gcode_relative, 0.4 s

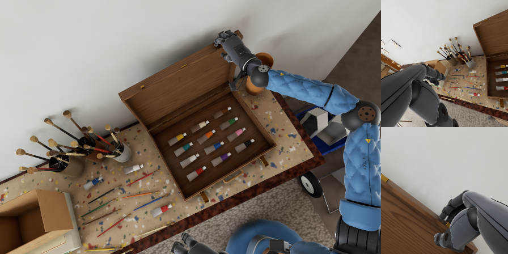R 604 -732 1194, 53 -43 -73, 57 -46 68, 30, tips 17 24 124, 26 70 124, 6 71 125, -15 70 121. L 424 -86 1359, 0 0 -100, -100 0 0, 96, tips 17 13 122, 29 -106 123, 6 -107 125, -18 -107 121. Camera 435 -162 1944, 21 -30 -93, -93 -36 -9

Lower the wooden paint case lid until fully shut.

T1 G91 G1 X-41.8 Y37.3 Z-5.9 A-1.0 B-1.6 C-0.1 S32.5
T1 M100 (thumb) -0.1 -1.7 -0.1
T1 M100 (index) 0.3 1.5 -0.7
T1 M100 (middle) 0.0 2.3 -0.6
T1 M100 (ring) 0.4 2.1 0.0
